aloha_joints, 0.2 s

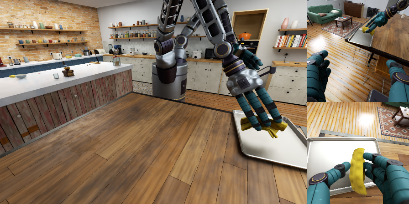R joints 28 26 -7 111 139 6 -93, 727 -590 1178, 61 -13 -78, 3 -98 19, 43, tips 0 -41 231, 37 29 233, 0 30 234, -37 40 235. L joints 17 24 13 134 -93 -32 119, 598 -29 1299, 36 -79 -50, -89 -45 8, 202, tips 0 120 232, 37 -117 234, 0 -117 234, -37 -117 234. Torso joints 313. Camera 589 -1283 1507, -47 78 -42, 86 51 -2
[0.302, 0.410, 0.235, 2.333, -1.626, -0.561, 2.075, 1.00, 0.000, 0.120, 0.232, 0.037, -0.117, 0.234, 0.000, -0.117, 0.234, -0.037, -0.117, 0.234, 0.494, 0.457, -0.127, 1.944, 2.418, 0.104, -1.629, 0.21, 0.000, -0.041, 0.231, 0.037, 0.029, 0.233, 0.000, 0.030, 0.234, -0.037, 0.040, 0.235, 0.313]

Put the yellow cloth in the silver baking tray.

[0.302, 0.408, 0.235, 2.333, -1.632, -0.565, 2.081, 1.00, 0.000, 0.120, 0.232, 0.037, -0.117, 0.234, 0.000, -0.117, 0.234, -0.037, -0.117, 0.234, 0.413, 0.520, -0.195, 1.904, 2.462, 0.135, -1.636, 0.14, 0.000, -0.026, 0.227, 0.037, 0.026, 0.232, 0.000, 0.027, 0.232, -0.037, 0.022, 0.230, 0.311]
